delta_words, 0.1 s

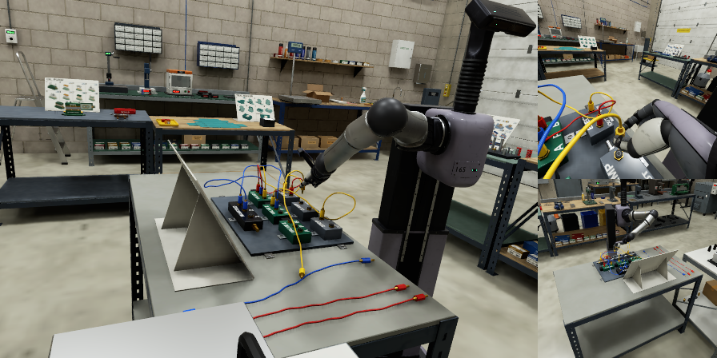R 157 385 1251, -53 74 41, 61 0 79, 3, tips 13 28 104, 13 49 105, 6 38 53, -8 36 47. Base. Camera 503, 2 29 96, 100 -8 0

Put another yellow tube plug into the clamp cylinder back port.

R down 2 near 1 tipaway 0 close 3t502513496i502488496m500500500r500499501 B500500500
